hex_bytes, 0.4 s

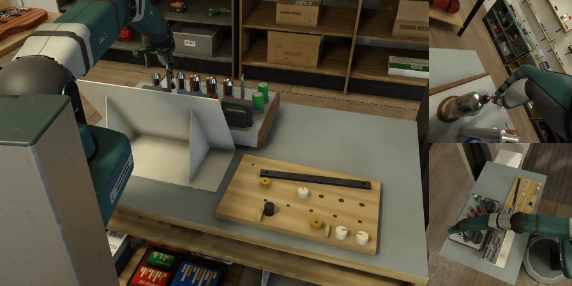R -170 646 1311, 17 98 5, -8 -3 100, 0, tips 15 38 125, 16 55 126, 6 44 66. Base. Camera 767, -2 59 81, 100 3 0

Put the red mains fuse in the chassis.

80C7FE836800800800FEB800800800800800800800800800800800800
